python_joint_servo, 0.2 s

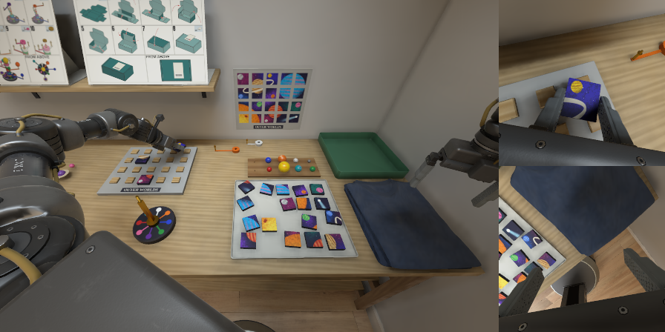R joints 124 20 -125 84 -72 34 149, 589 -232 271, 0 0 -100, 0 -100 0, 110. L joints 79 77 -98 71 -32 7 -93, 581 679 80, 64 -2 -77, -3 -100 0, 45. Torso joints 710. Base. Head 29 43. Camera 123 40 611, 64 35 -68, 48 -88 0
right.servo_j([2.170, 0.346, -2.190, 1.459, -1.249, 0.599, 2.605])
right.gripper.move(0.110)
left.servo_j([1.383, 1.343, -1.705, 1.243, -0.564, 0.126, -1.624])
left.gripper.move(0.045)
torso.move(0.710)
base.move(0.000, 0.000, 0.000)
head.move(0.498, 0.751)

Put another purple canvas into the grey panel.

left.servo_j([1.341, 1.329, -1.690, 1.154, -0.532, 0.076, -1.529])
left.gripper.move(0.042)
